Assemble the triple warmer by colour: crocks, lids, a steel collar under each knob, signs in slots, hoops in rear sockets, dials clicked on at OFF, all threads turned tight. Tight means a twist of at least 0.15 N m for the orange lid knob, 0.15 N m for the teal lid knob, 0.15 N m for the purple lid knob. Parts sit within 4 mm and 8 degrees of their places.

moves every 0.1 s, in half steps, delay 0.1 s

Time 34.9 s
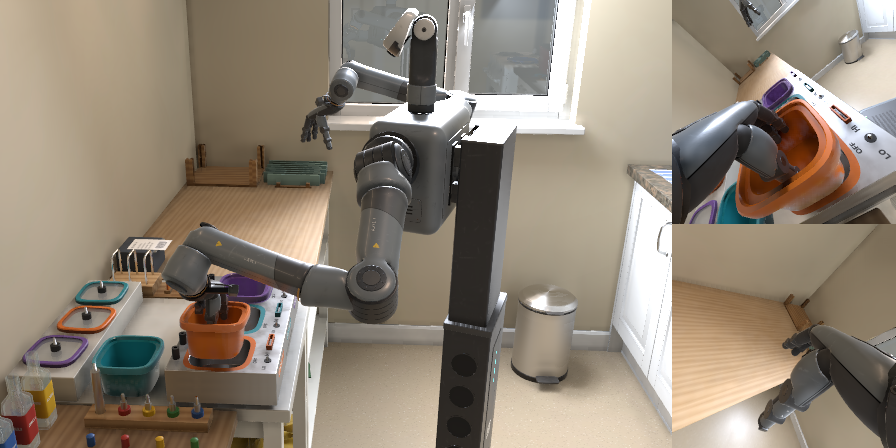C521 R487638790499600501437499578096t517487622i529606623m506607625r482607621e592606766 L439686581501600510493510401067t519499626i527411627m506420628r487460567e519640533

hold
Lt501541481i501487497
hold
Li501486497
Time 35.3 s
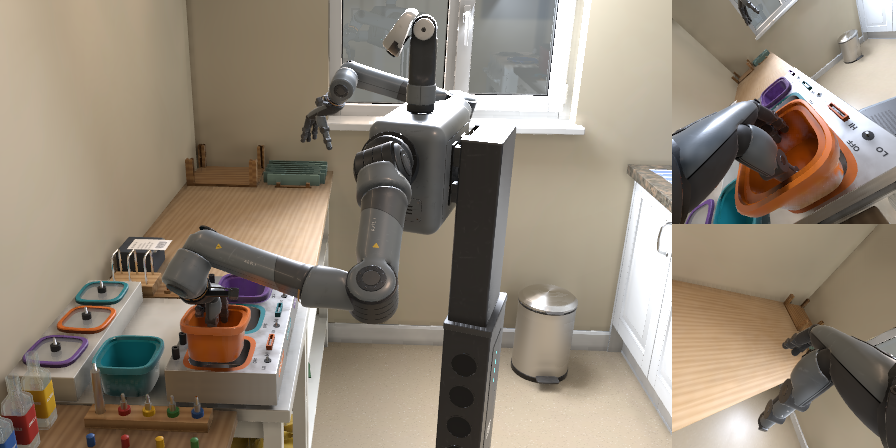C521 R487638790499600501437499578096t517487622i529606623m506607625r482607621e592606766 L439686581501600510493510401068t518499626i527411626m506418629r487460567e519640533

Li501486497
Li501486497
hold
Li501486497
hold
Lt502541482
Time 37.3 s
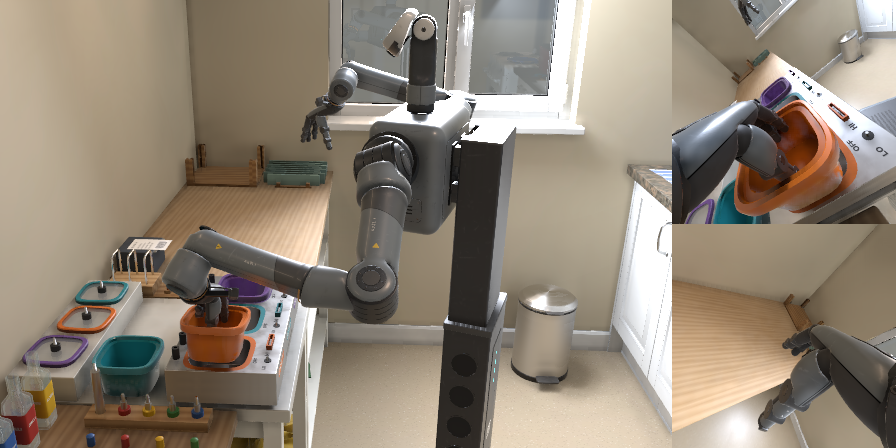C521 R487638790499600501437499578096t517487622i529606623m506607625r482607621e592606766 L439686581501600510493510401069t518498626i527410626m506417629r487460567e519640533

L504532513508502501500
L504552513506500501500t503539484
L505566507502496500500
L504570499
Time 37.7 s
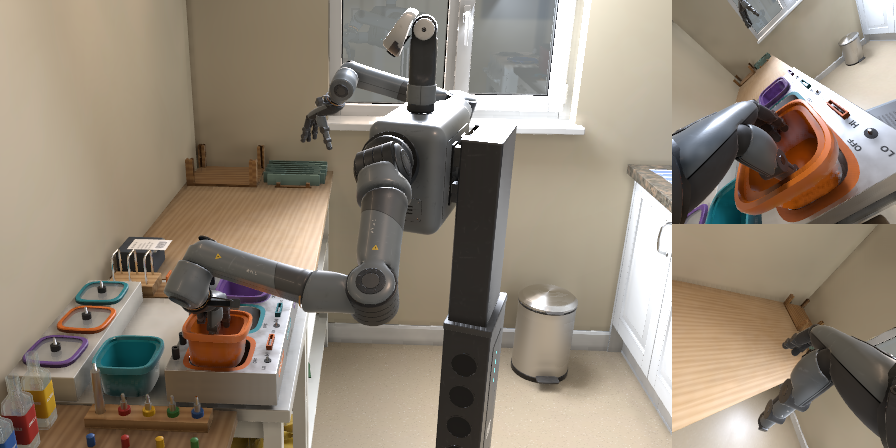C521 R488638790499600500437499578096t517487622i529606623m506607625r482607621e592606766 L440697583501599513493513401067t519497626i527410627m506416629r487460567e519643535

L502550500502496500500i502484496
L502530500
L504518501t502531489i501486498m500463491
L502510500t499511496i500498499m500502497
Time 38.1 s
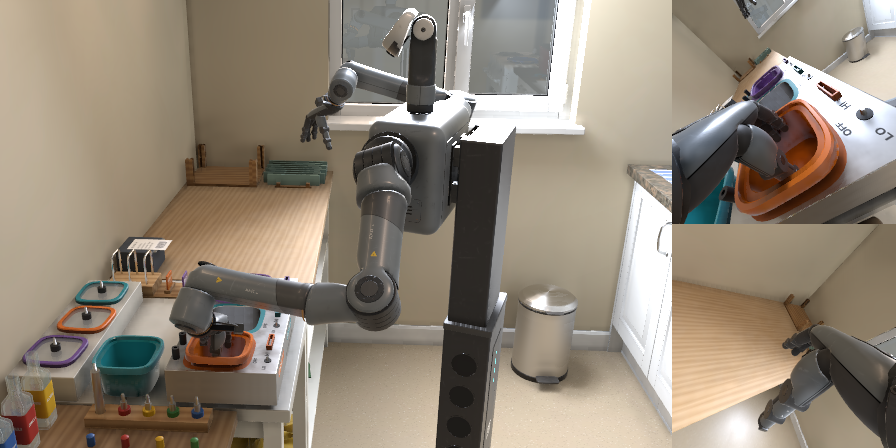C521 R487638790499600501437499578096t517487622i529606623m506607625r482607621e592606766 L440704583501599515495515401068t519497626i528409626m506416629r487460567e520646537

L502508500496500499500t498502497i500504498m500507496
L502508500t498501497i500503498m500507497
L502504500t499500498i500505499m500502499
Lt499496499i499508500
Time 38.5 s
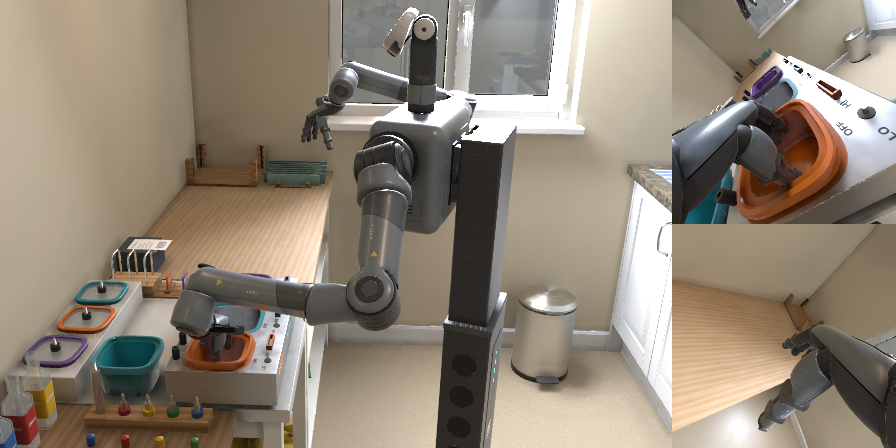C521 R488638790499600500437499578096t517487622i529606623m506607625r482607621e592606766 L440705584501599515495515401053t518490624i527415625m506426624r487460567e520646537

L502502500t499493500i499510500
Lt500491499i500505499m500504499r500500499
Lt502472494i499513498m500513496r500500497
Lt503469492i499514497m500518495
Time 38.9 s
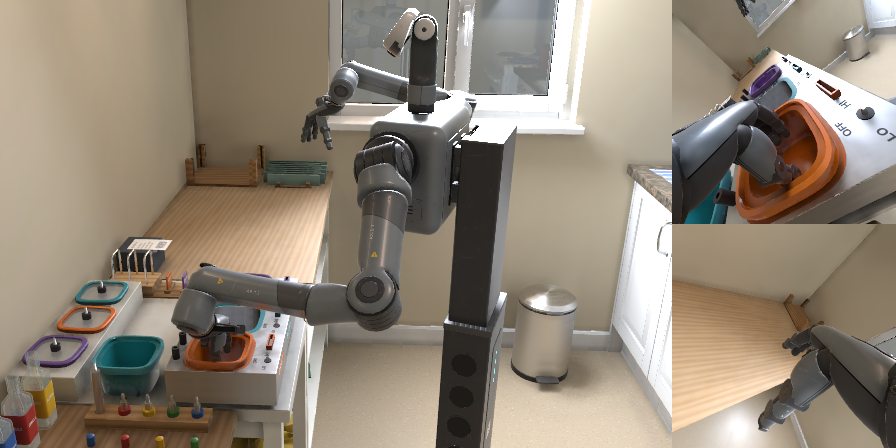C521 R487638790499600501437499578096t517487622i529606623m506607625r482607621e592606766 L440706584501599514495514401034t517478623i526425624m506430623r487460565e520646537

Lt504464486i498520495m500519493r500500497
Lt499513503i500498501m500492503r500500499
Lm500486505r500500503
Lt497525508
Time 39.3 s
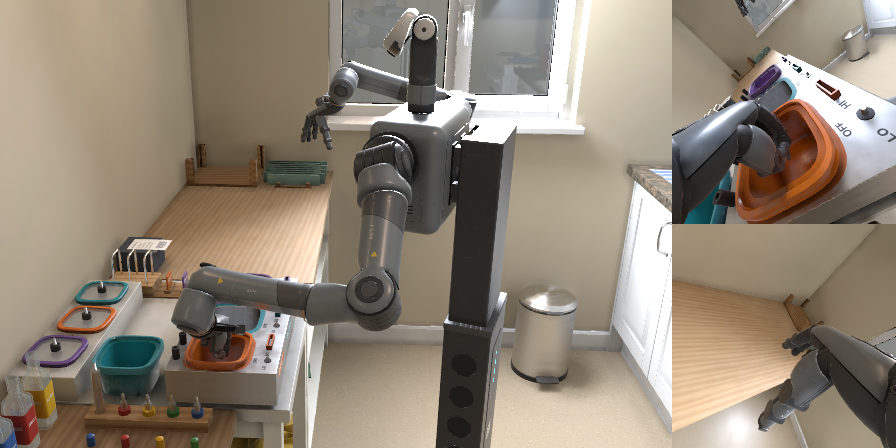C521 R488638790499600501437499578096t517487622i529606623m506607625r482607621e592606766 L440705584501599514495514401005t519459619i525436623m506439621r487460563e520646537

hold
hold
hold
hold
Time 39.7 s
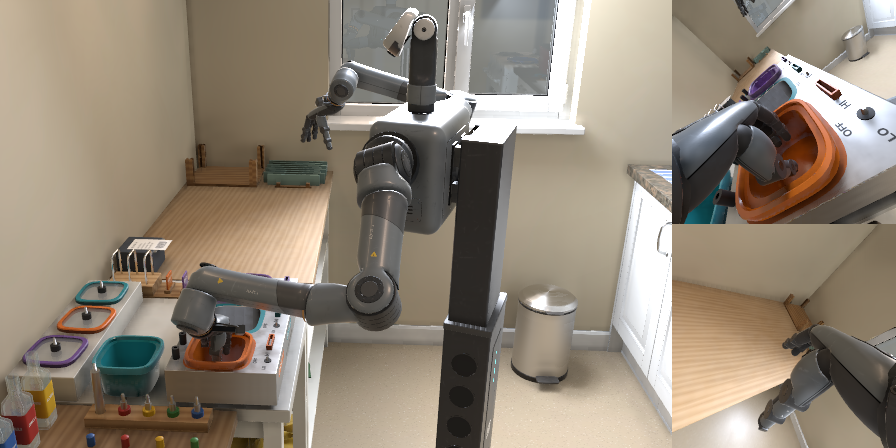C521 R488638790499600501437499578096t517487622i529606623m506607625r482607621e592606766 L440705584501599514495514401032t517477623i526429624m506429624r487460566e520646537

hold
L500480500
L500460500
L500450500
L502448500
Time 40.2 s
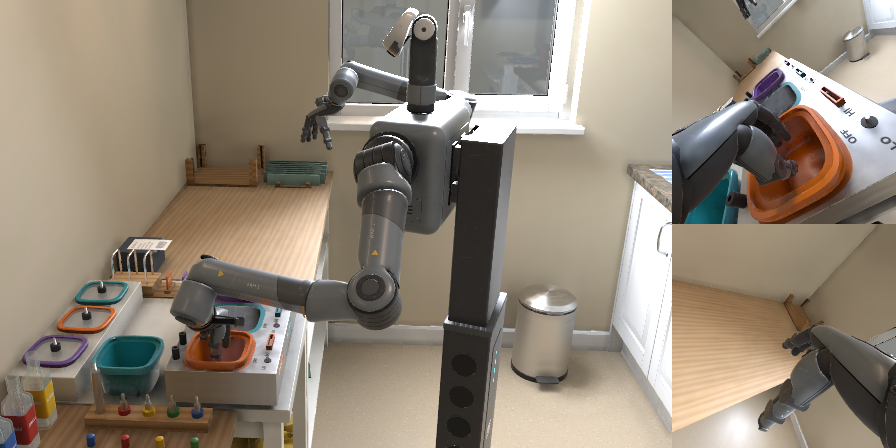C521 R488638790499600501437499578096t517487622i529606623m506607625r482607621e592606766 L440698584501599513495513401032t517477623i526429624m506429624r487460566e520644536

L500444500
L494444499
L470452499
L443462500
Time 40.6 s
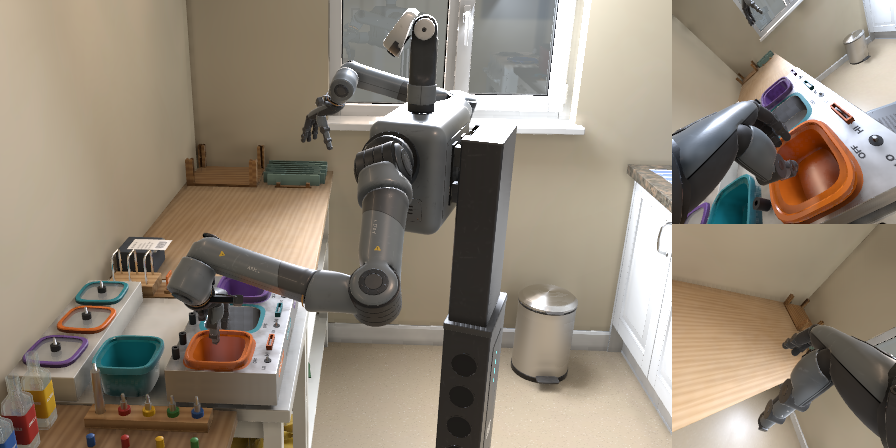C521 R488638790499600501437499578096t517487622i529606623m506607625r482607621e592606766 L438687584501599513495513401032t517477623i526429624m506429624r487460566e518641534

L415476497498500500500
L401492497
L393502498498500500500
L395510496496500499500
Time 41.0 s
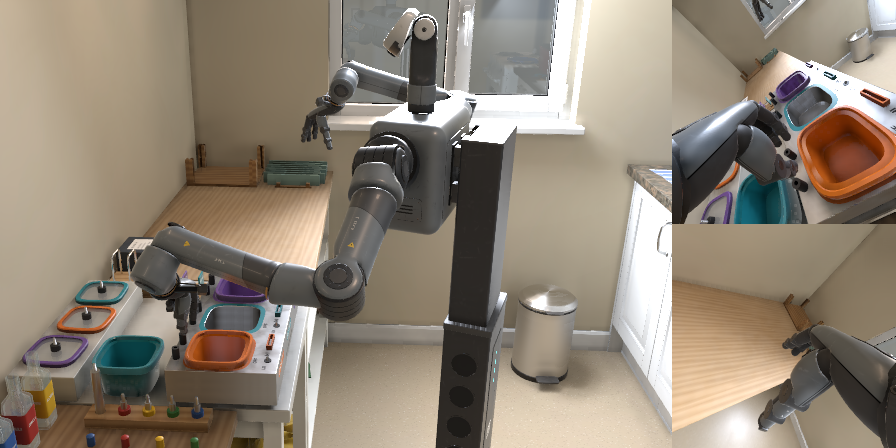C521 R487638790499600501437499578096t517487622i529606623m506607625r482607621e592606766 L414685584502599512495512401032t517477623i526429624m506429624r487460566e498640539

L397516497
L401524497
L413532499498500502500
L427538499
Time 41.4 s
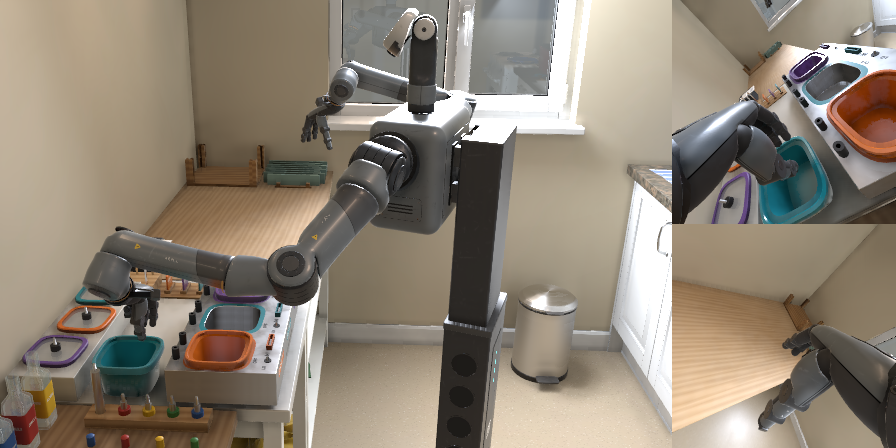C521 R488638790499600501437499578096t517487622i529606623m506607625r482607621e592606766 L396689583502599511495511401032t517477623i526429624m506429624r487460566e478638552

L458534500
L484524500498500502500
L498514500
hold
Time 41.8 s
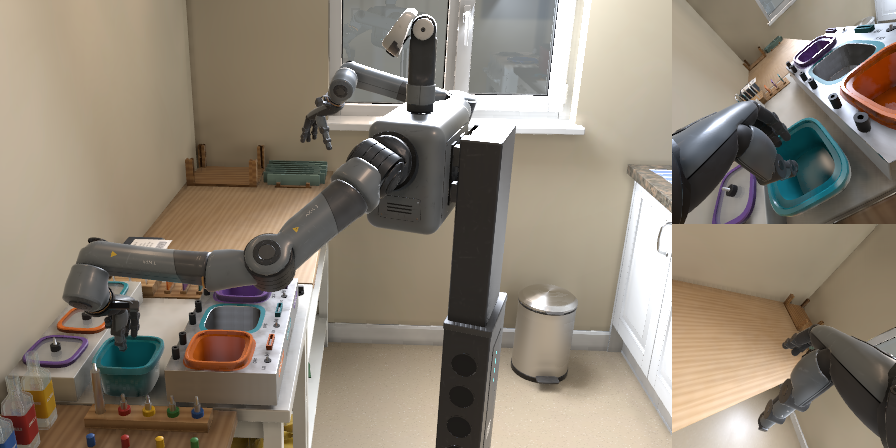C521 R488638790499600501437499578096t517487622i529606623m506607625r482607621e592606766 L390694583502599510495511401032t517477623i526429624m506429624r487460566e471637558

hold
hold
L498500500
hold
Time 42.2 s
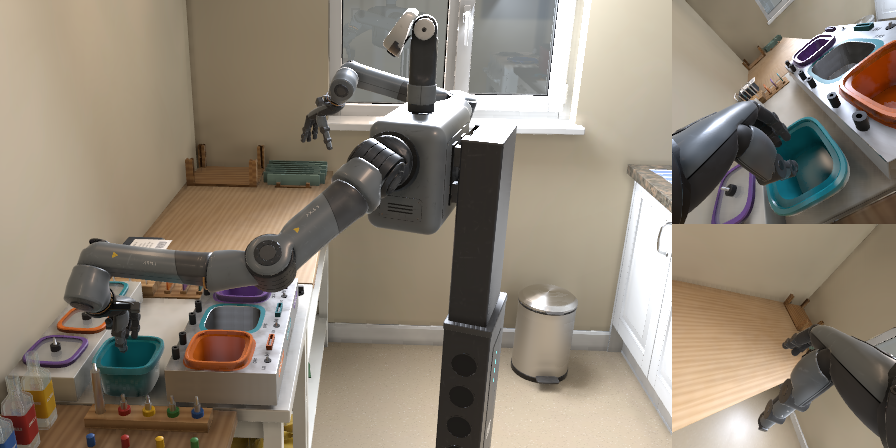C521 R487638790499600501437499578096t517487622i529606623m506607625r482607621e592606766 L390695583502599510495510401032t517477623i526429624m506429624r487460566e471637558

hold
hold
L500520500
L498544500
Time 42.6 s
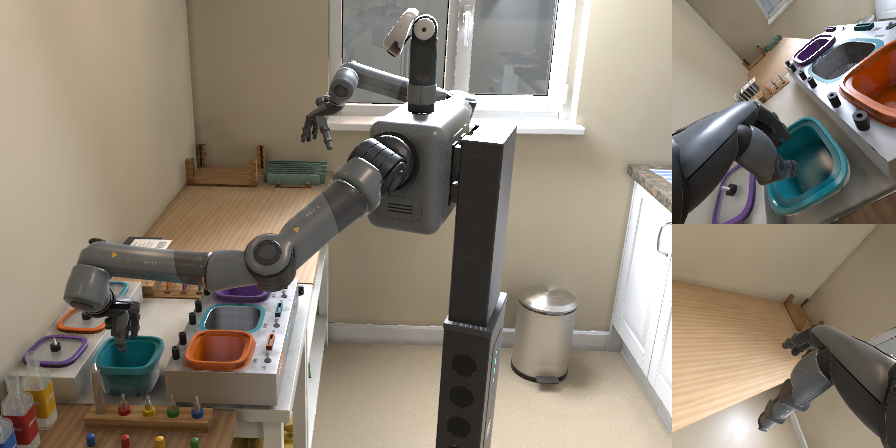C521 R488638790499600501437499578096t517487622i529606623m506607625r482607621e592606766 L390696583502599510495510401032t517477623i526429624m506429624r487460566e471638559

L498558500
L498560500498498502500
L500548500
L500528500
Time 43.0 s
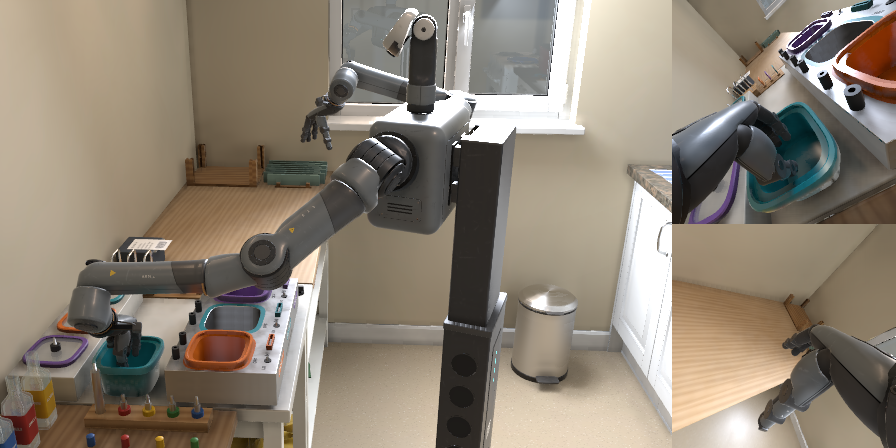C521 R487638790499600501437499578096t517487622i529606623m506607625r482607621e592606766 L390709583501600510496510401032t517477623i526429624m506429624r487460566e468639564

L500512498500500500500
hold
hold
hold
L500502500t500507500i501494500m500494500
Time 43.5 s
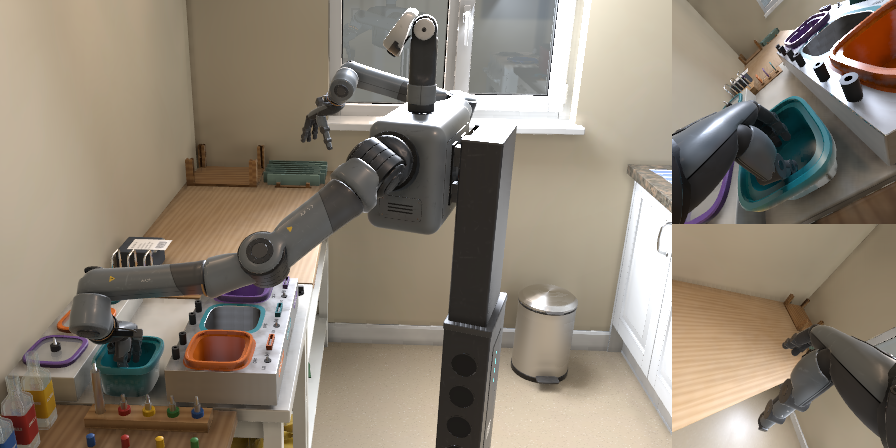C521 R488638790499600501437499578096t517487622i529606623m506607625r482607621e592606766 L390710583501600510496510401031t517477623i526429624m506429624r487460566e467639566

L500504500t500514500i501488500m500488500
Lt500522499i502484500m500484500
Lt501528498i502482500m500483500
Lt501535496i501484500m500475500
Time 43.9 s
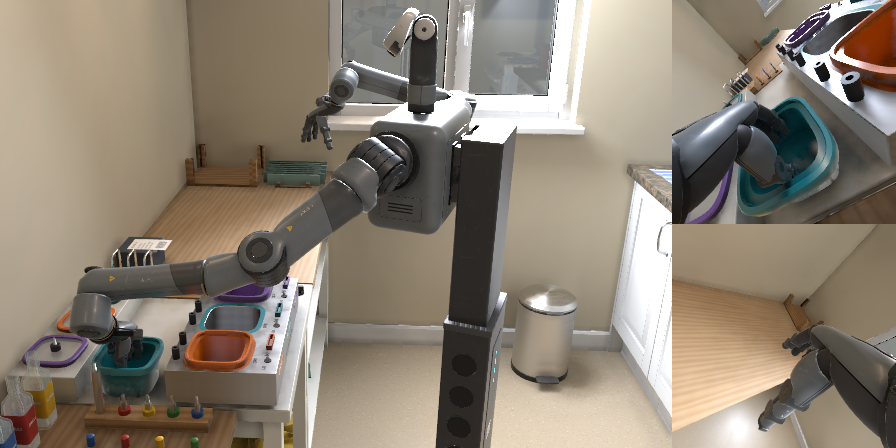C521 R488638790499600500437499578096t517487622i529606623m506607625r482607621e592606766 L390710583501599510496510401049t516485624i527413625m506424624r487460566e467639566

Lt502541493i502483500m500464499
Lt503542490i502484499m500458497
Lt503543486i502484497m500454493
Lt504542484i502483495m500452489
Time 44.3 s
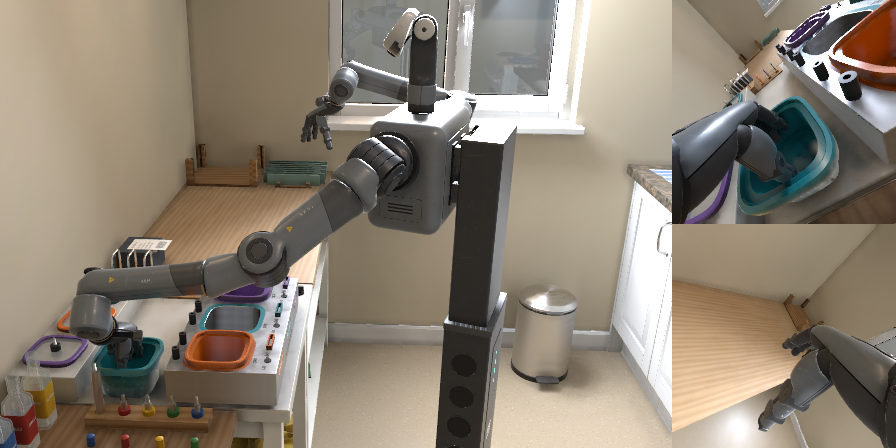C521 R488638790499600501437499578096t517487622i529606623m506607625r482607621e592606766 L390710582501600509496509401065t516491627i528405627m506414628r487460566e467639566

Lt504545482i502482494m500451486
Lt504549480i502482493m500452484
L502498502t504554478i502483493
L502482502t505555477i502482492
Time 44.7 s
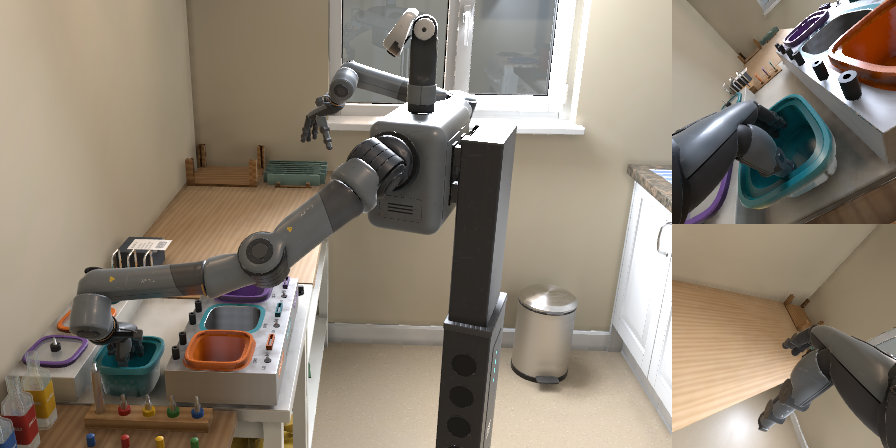C521 R488638790499600501437499578096t517487622i529606623m506607625r482607621e592606766 L390710582501600509496509400066t517487627i528402626m506408628r487460566e468639565

L500462502i502481492m500458484
L498442500t505556477i502480491
L502438498t506556478i502479491
L502438500t506555478i502478490
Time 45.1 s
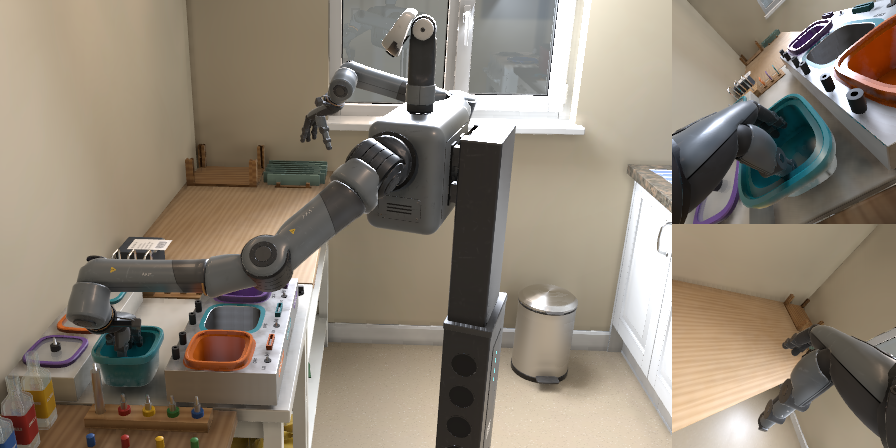C521 R487638790499600501437499578096t517487622i529606623m506607625r482607621e592606766 L390701583501600509496509401066t518487627i528402626m506408628r487460566e470639561

L504438503t506555478i503477489m500458484e508484473
L505430507t506555478i503476488m500458484
L515422510i503475487m500458484
L535420523i503474487
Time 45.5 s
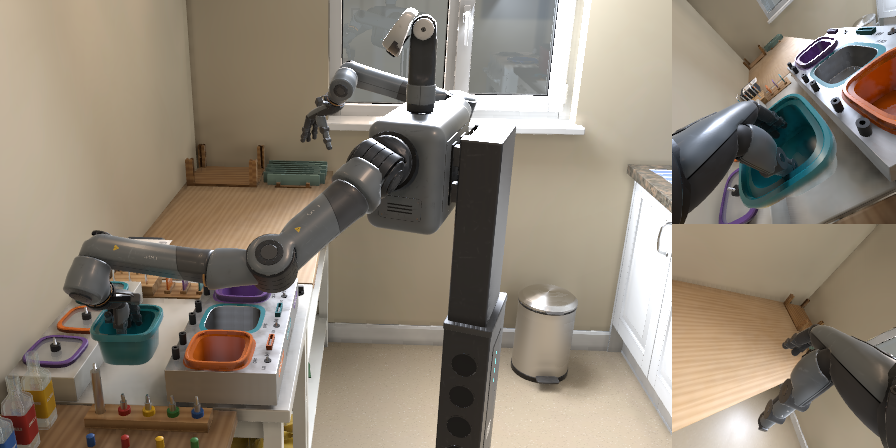C521 R487638790499600501437499578096t517487622i529606623m506607625r482607621e592606766 L392684584501600509496509401066t520487627i528401626m506408628r487460566e474636554

L557424537t506555478i503473486
L573440550502502500500t506555479i503472486
L580456557t505554479i503471485m500458485
L584474561502502498500i503470484
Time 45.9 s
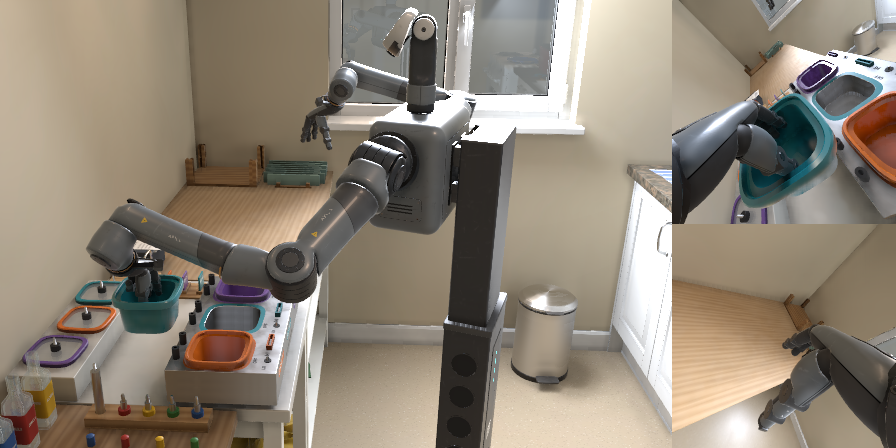C521 R488638790499600501437499578096t517487622i529606623m506607625r482607621e592606766 L408673595501600509495509401065t521487627i528401626m506408628r487460566e485637544

L585486563i503470484
L588498562i503469483
L588506562500502500500
L586516561t503554479i504468482
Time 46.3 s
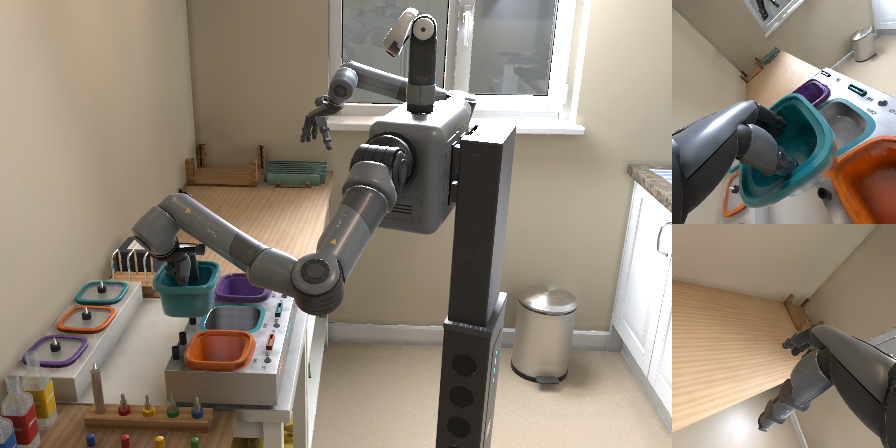C521 R487638790499600501437499578096t517487622i529606623m506607625r482607621e592606766 L424674607501600509494509401066t521487627i528401626m506408628r487460566e497641540

L582526559502502498500i504468482e542512488
L569536549502502498500t502554480i504468482m500459485
L553542536i504467482
L531536521i504467481
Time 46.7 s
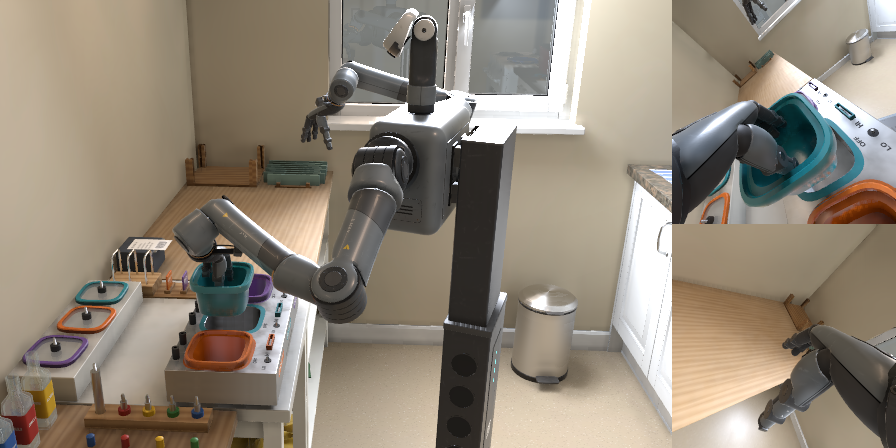C521 R487638790499600501437499578096t517487622i529606623m506607625r482607621e592607766 L440683618501600509493509401066t521485627i529399625m506407627r487460566e505643538

L513524508m500460485
L504510503
Lt501555480i504468482
Li503469482
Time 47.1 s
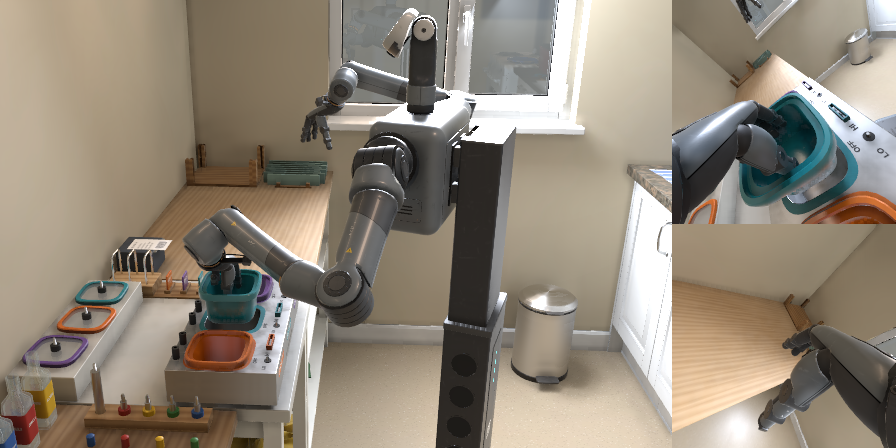C521 R487638790499600501437499578096t517487622i529606623m506607625r482607621e592607766 L441686618501600509493509401065t521485627i528400625m506407627r487460566e506645538

hold
Li503469483
Lt501554481m500459485
hold
Li503469483
Li503470483
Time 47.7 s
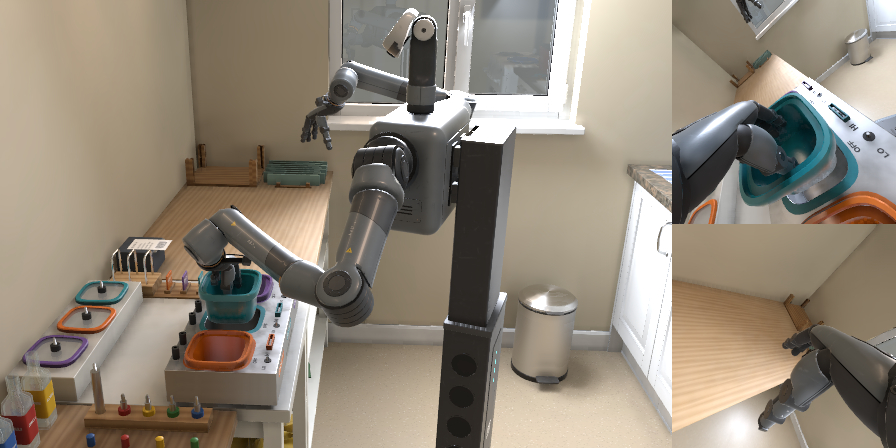C521 R487638790499600501437499578096t517487622i529606623m506607625r482607621e592607766 L441686618501600509493509401063t521483627i529399625m506407627r487460566e506645539

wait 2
Li503471484
Li503471484
Li503471484
Lt500556481i503471484
L502500500
L502518500498500500500
L502540500494500499500t500558480
L502560500496498501500t501558480
L504568501500496500500
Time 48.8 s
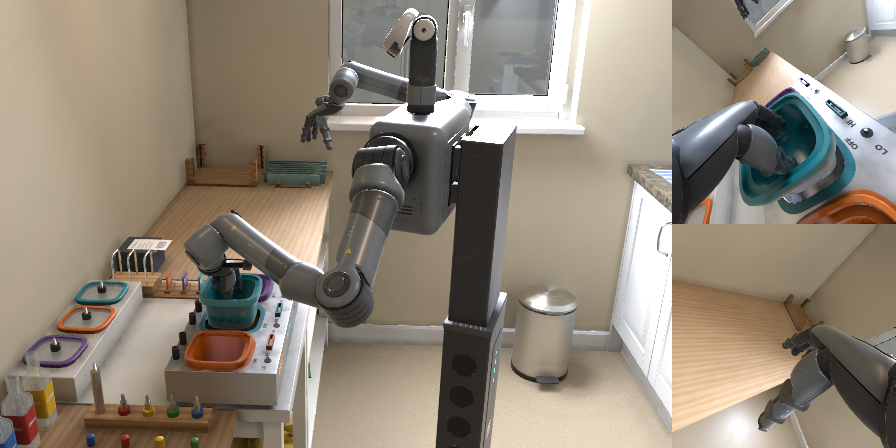C521 R487638790499600501437499578096t517487622i529606623m506607625r482607621e592607766 L441692618502600506493506400065t520485627i529399625m506406627r487460566e507646540

L504558501500496500500
L504540501500496500500
L502526500t502555480
L502516500t499537491i501486494m500480493
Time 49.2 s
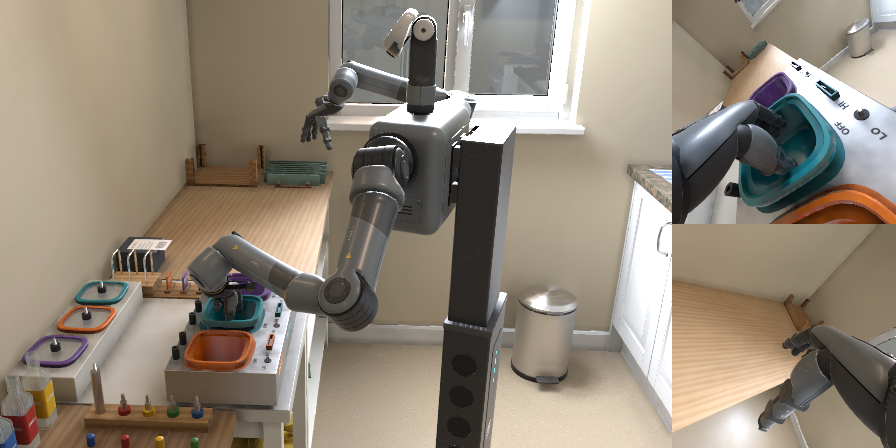C521 R487638790499600501437499578096t517487622i529606623m506607625r482607621e592607766 L441704619502600506496506400065t520485627i528400625m506407627r487460566e509649542

L502506502t498519496i500503499m500497497
L502500502t497513496i499509499m500505497
L502500502t498512497m500508499
Lt499508498i499510500m500505500
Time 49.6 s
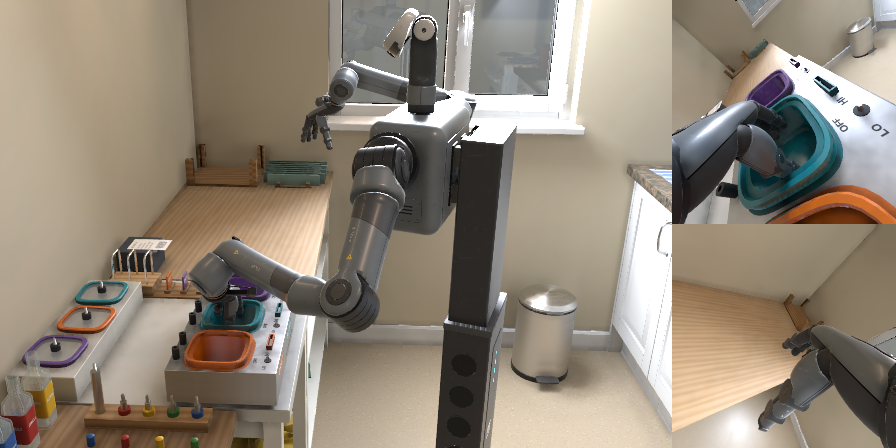C521 R488638790499600501437499578096t517487622i529606623m506607625r482607621e592606766 L441705620501600508496508400053t517483625i528408625m506419624r487460566e509650542

L500504500t500502499i499512500m500504501
L500504500t500499499i499512500m500505500
Lt500493499i499511500m500505500
Lt500497500i499511500m500505500
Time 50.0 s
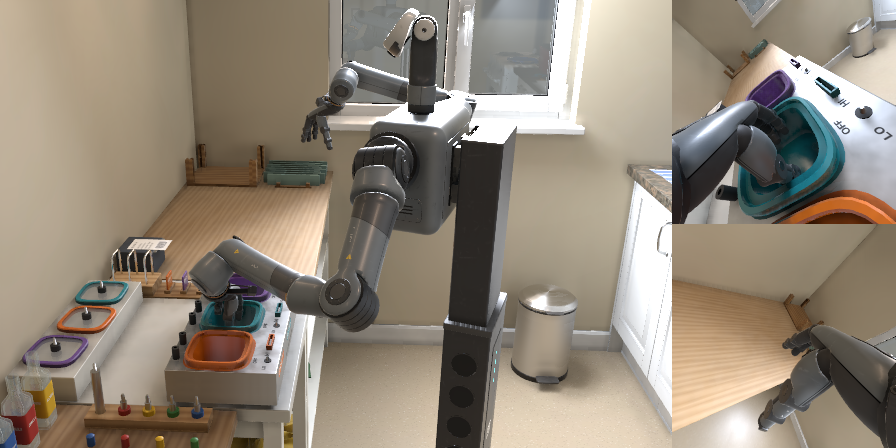C521 R488638790499600501437499578096t517487622i529606623m506607625r482607621e592607766 L441706620501600507496507400045t517484624i527420625m506425625r487460566e508650542

Lt500497500i500505500
Lt500497500i500505500
Lt501484497i499507499m500508498r500500499
Lt500499500i500502500m500501500r500500501
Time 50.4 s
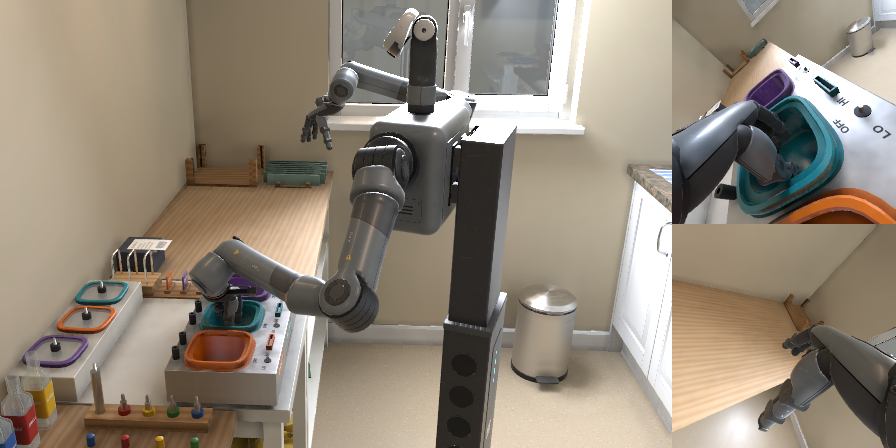C521 R488638790499600501437499578096t517487622i529606623m506607625r482607621e592607766 L441706620502600506496507400034t517479624i526428625m506429625r487460566e508650542

Lt499501500m500499500
Lt499506501r500500501
hold
hold
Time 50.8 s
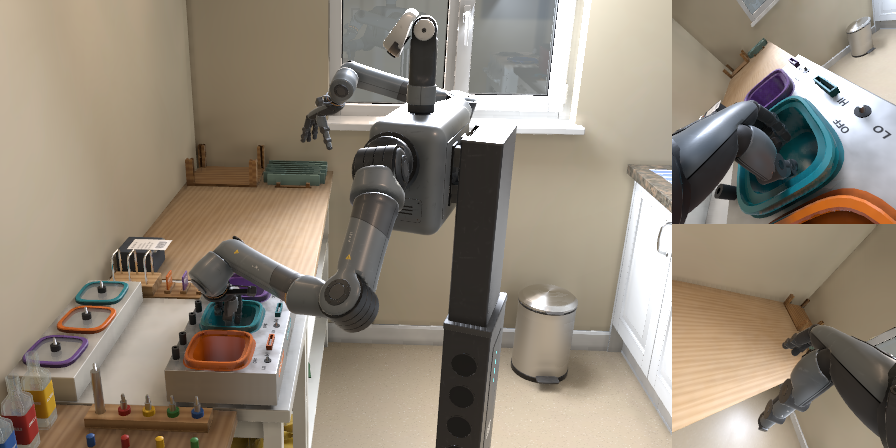C521 R488638790499600501437499578096t517487622i529606623m506607625r482607621e592607766 L441706620502600506496507400031t517477623i526429625m506429625r487460567e508650542

L500480500
L500458500
L500448500
L500444500
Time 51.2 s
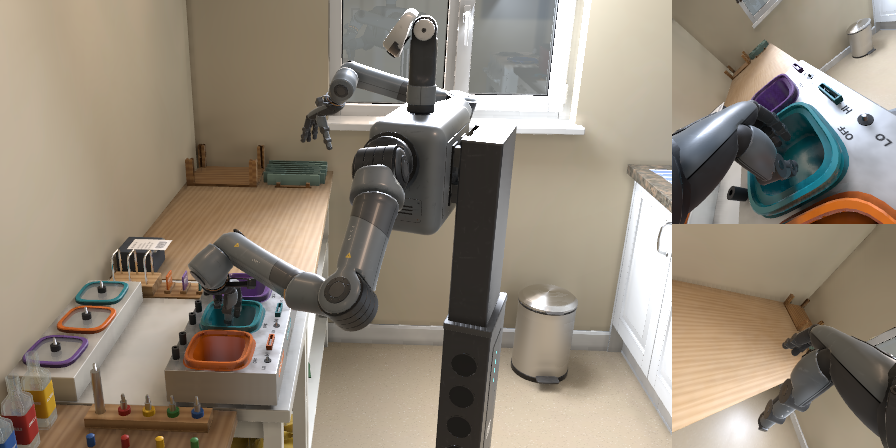C521 R488638790499600501437499578096t517487622i529606623m506607625r482607621e592607766 L441699620501600506496506400032t517477623i526429625m506429625r487460567e508648541

L498442498
L494444497500496500500t500502500i500498500m500498500
L481450495500486500500
L465460491500476498500
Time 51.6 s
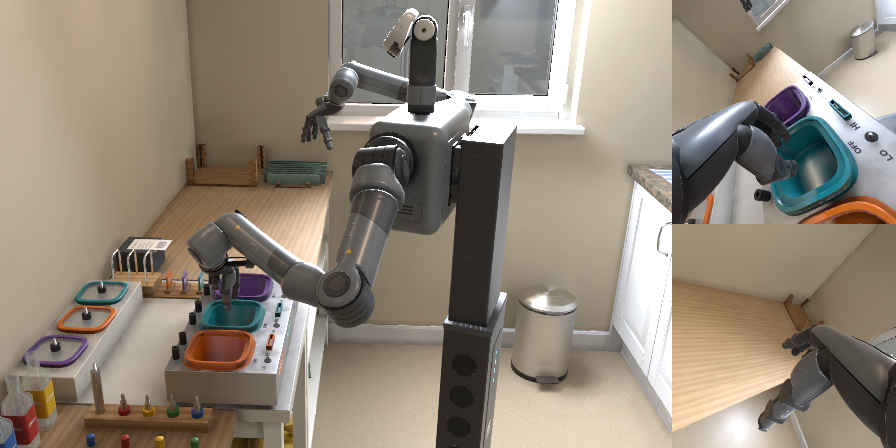C521 R488638790499600501437499578096t517487622i529606623m506607625r482607621e592607766 L438686619501600506503506400035t517479623i526428625m506427625r487460567e506645539

L453472487500468498500
L448480484498464498500
L446486484498462500500
L446488484500462500500
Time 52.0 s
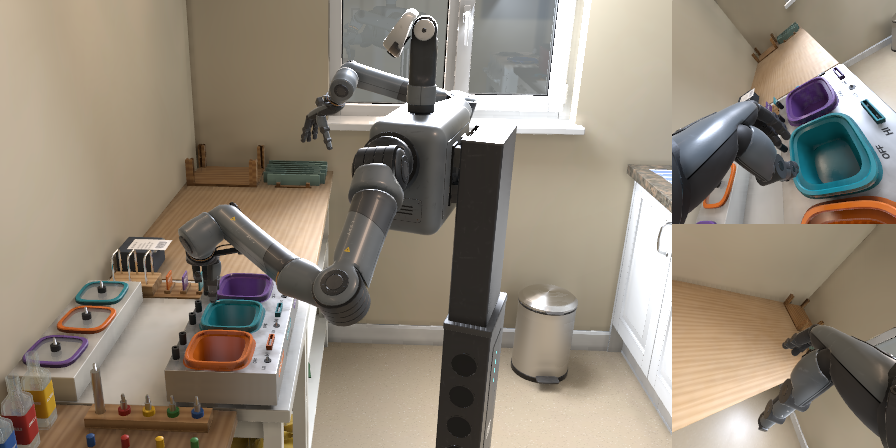C521 R487638790499600501437499578096t517487622i529606623m506607625r482607621e592607766 L427681615501600506530505405035t517479623i526427625m506427625r487460567e504644539

L446490484500462500500
L446492484500462500500
L446494484498462500500
L446496486498462500500
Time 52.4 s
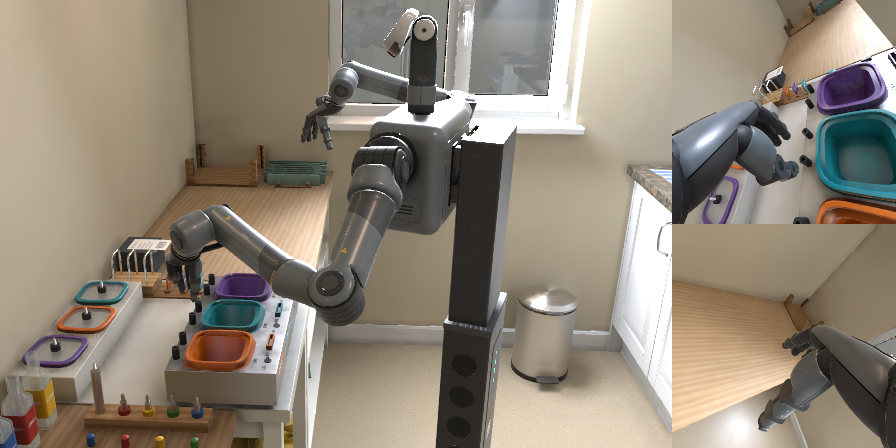C521 R488638790499600501437499578096t517487622i529606623m506607625r482607621e592607766 L415680612500600505556504417035t517479623i526427625m506427625r487460567e502646541

L446496486500462500500
L446496484500462500500
L448498484498462500500
L446500484498462500500
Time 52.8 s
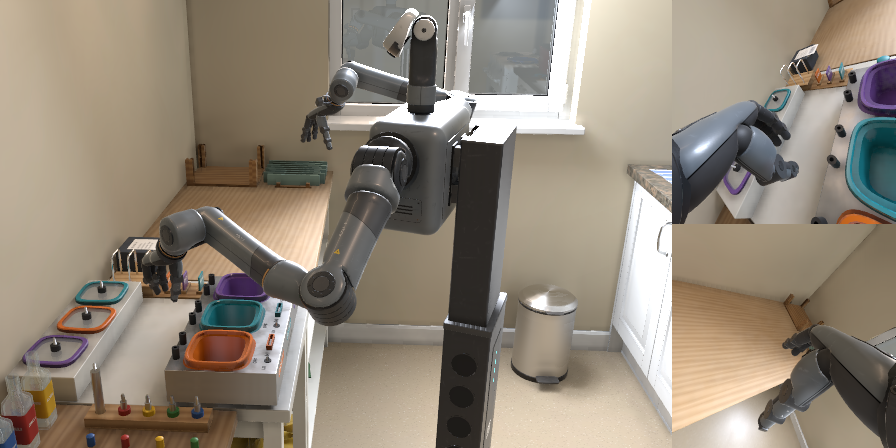C521 R488638790499600501437499578096t517487622i529606623m506607625r482607621e592607766 L405679609499600505575504434035t517479623i526427625m506427625r487460567e497648545

L446500484498462500500
L446500484498462500500
L446502486500462500500
L446502486500462500500
